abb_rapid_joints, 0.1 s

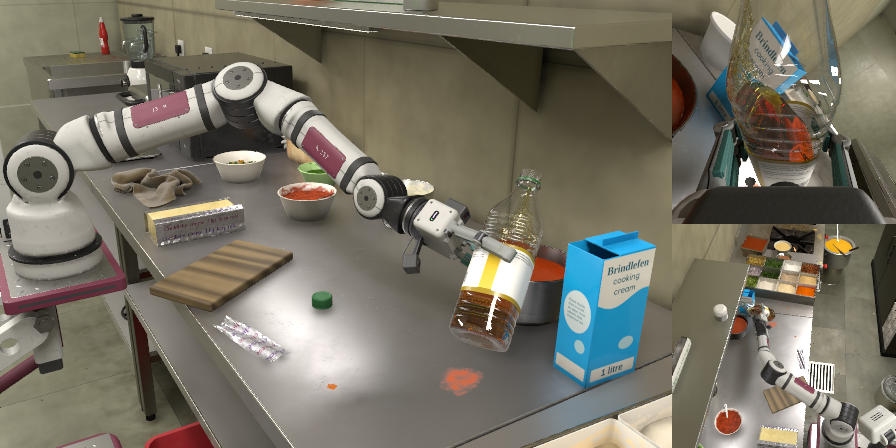R joints 15 70 -56 76 46 -15 -36, 840 -665 152, 28 -94 -19, -60 -32 73, 70. Torso joints 340. Camera 205 -1295 545, 46 81 -36, 87 -49 -1
MoveAbsJ [14.6,69.9,-55.7,75.6,46.5,-14.6,-36.2], vmax, fine, tool0;
g_MoveTo 70.4;
Set_torso [339.8];

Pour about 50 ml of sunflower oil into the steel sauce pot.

MoveAbsJ [13.6,64.9,-52.1,81.3,45.5,-17.9,-32.7], vmax, fine, tool0;
g_MoveTo 64.2;
